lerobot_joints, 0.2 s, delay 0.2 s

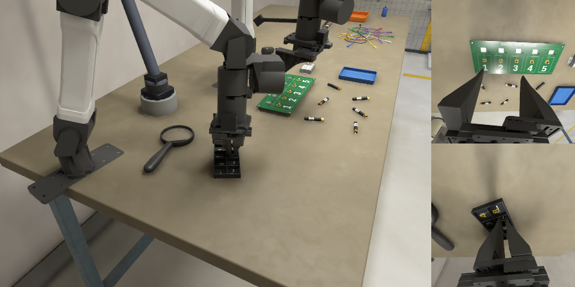R joints 42 18 107 58 101 104, 305 -67 16, 10 -17 -98, 88 47 1, 9. L joints 14 -1 109 74 92 15, 265 241 107, -3 4 -100, -1 100 4, 75. Camera 633 -535 436, -51 64 -57, 79 62 -2
{"right_j1.pos": 42.0, "right_j2.pos": 18.1, "right_j3.pos": 106.6, "right_j4.pos": 57.6, "right_j5.pos": 101.0, "right_j6.pos": 104.2, "right_grip.pos": 12, "left_j1.pos": 14.5, "left_j2.pos": -1.3, "left_j3.pos": 109.5, "left_j4.pos": 74.1, "left_j5.pos": 91.9, "left_j6.pos": 15.0, "left_grip.pos": 100}

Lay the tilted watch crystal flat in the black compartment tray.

{"right_j1.pos": 42.0, "right_j2.pos": 18.2, "right_j3.pos": 106.6, "right_j4.pos": 57.7, "right_j5.pos": 101.1, "right_j6.pos": 104.2, "right_grip.pos": 3, "left_j1.pos": 14.5, "left_j2.pos": -1.3, "left_j3.pos": 109.5, "left_j4.pos": 74.1, "left_j5.pos": 91.9, "left_j6.pos": 15.0, "left_grip.pos": 100}
